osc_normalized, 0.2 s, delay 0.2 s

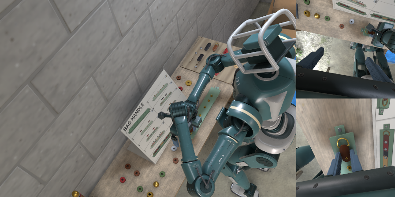R 315 180 24, 0 1 -100, 100 1 0, 23. L 250 344 293, 0 0 -100, 0 -100 0, 110. Base. Camera -143 828 1493, 44 -39 -81, -83 -53 -19

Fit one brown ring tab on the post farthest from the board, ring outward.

[0.000, 0.000, 0.000, 0.000, 0.000, 0.000, 0.38, 0.000, 0.000, 0.000, 0.000, 0.000, 0.000, -1.00, 0.000, 0.000, 0.000]
